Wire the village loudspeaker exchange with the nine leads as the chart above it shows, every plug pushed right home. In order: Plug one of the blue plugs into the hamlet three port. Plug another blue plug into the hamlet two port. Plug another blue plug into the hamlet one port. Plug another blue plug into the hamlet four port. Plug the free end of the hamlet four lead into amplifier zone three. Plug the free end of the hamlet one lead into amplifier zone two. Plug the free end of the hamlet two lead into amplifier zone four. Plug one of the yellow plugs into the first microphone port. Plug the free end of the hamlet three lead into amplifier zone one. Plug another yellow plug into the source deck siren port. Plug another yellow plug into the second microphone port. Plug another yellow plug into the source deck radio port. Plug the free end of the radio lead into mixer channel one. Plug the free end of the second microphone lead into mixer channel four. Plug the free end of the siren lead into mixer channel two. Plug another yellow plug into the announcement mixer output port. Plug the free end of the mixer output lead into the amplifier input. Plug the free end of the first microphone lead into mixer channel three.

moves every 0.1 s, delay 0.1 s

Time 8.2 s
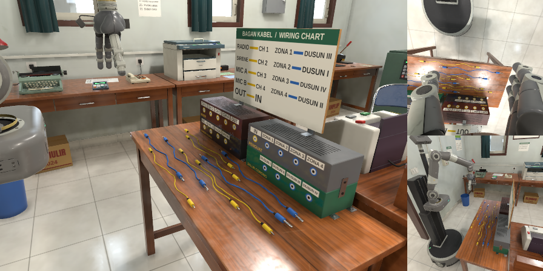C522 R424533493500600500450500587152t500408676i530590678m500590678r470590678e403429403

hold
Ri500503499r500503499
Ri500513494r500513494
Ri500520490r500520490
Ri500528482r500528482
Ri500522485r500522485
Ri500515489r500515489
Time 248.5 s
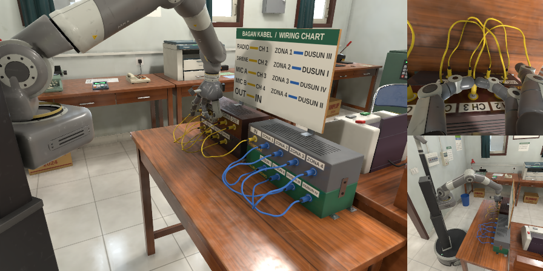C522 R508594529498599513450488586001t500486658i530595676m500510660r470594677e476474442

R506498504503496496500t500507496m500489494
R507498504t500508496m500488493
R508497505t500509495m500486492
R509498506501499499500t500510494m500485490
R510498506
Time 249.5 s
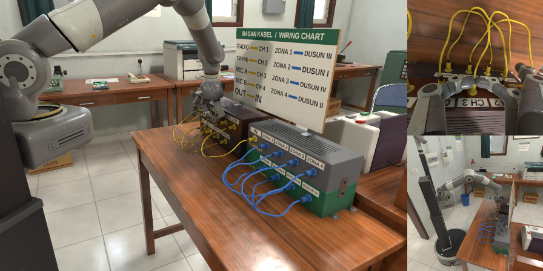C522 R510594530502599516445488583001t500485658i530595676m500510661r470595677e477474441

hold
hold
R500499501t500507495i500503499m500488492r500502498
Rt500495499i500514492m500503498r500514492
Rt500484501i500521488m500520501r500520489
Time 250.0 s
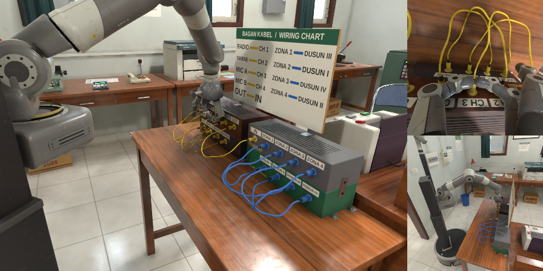C522 R510594530502599516445488583001t500485658i530596676m500510661r470595676e476474441

Rt500479502i500521487m500525502r500522486
Rt500479502i500519487m500524502r500517488
Rt500487500m500512500r500510491
Rt500492500r500509492
Rt500494501i500502498m500501500r500505496
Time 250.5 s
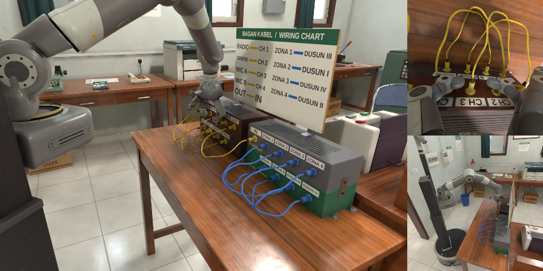C522 R510593531502599516445488582046t500466658i530623659m500535661r470620661e476474441

R500497496t500494502i500502498r500503497
R497490494t500493502r500504497
R490481488500501499500i500503497r500502498
R483471482501502497500t500497501
R481466472501502495500t500501500
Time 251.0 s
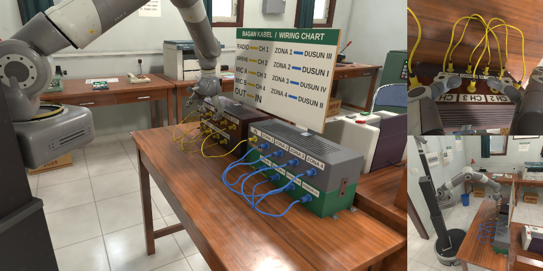C522 R506585526505598517446489583053t500459660i530622659m500535662r470623658e472464437

R483467461501503494500t500503500r500502498
R487471453501504493500t500503499
R490474450501504493500
R492476448501503493500
R493477448501503493500
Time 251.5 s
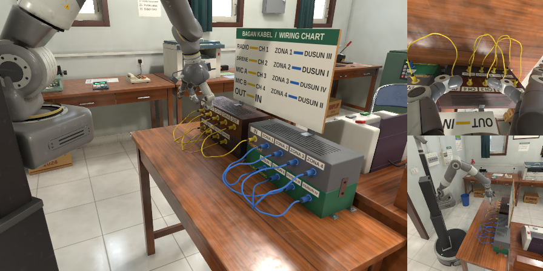C522 R499569501520596519450493586050t500462659i530622659m500535662r470622659e450440419

R493477448501503493500
R493477448500504493500
R493478452500503493500
R494481457500503494500
R496485466500502495500
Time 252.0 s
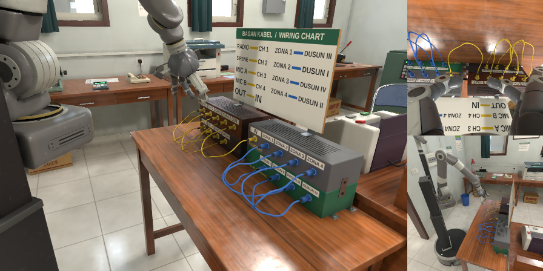C522 R495557473534592519455498589050t500462659i530622659m500535662r470623659e419427409

R497490477500501497500
R499494487499501498500
R500497494
R499499497
R500499499
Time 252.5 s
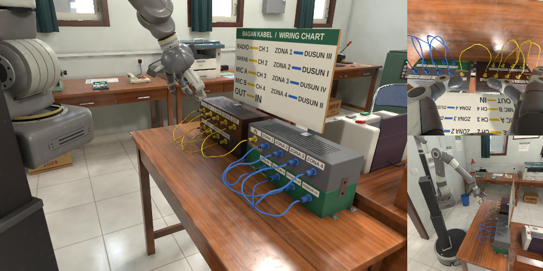C522 R494554466538590519456500590050t500462659i530622659m500535662r470623659e408426409

hold
hold
hold
hold
hold
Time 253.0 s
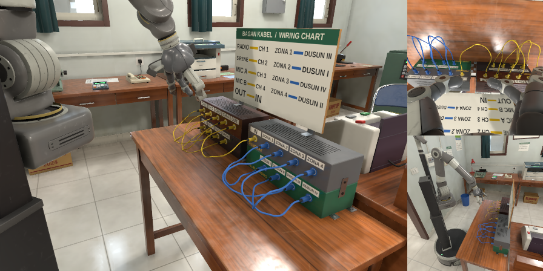C522 R494554466538591518456500590050t500462659i530622659m500535662r470623659e408426409

hold
hold
hold
hold
hold
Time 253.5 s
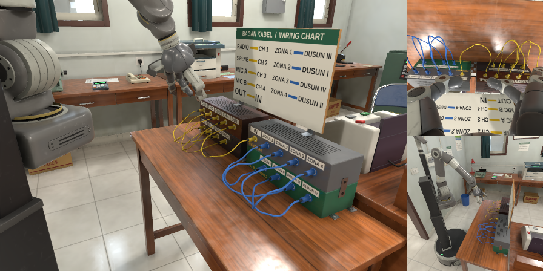C522 R494554466538591518456500590050t500462659i530622659m500535662r470623659e408426409

done
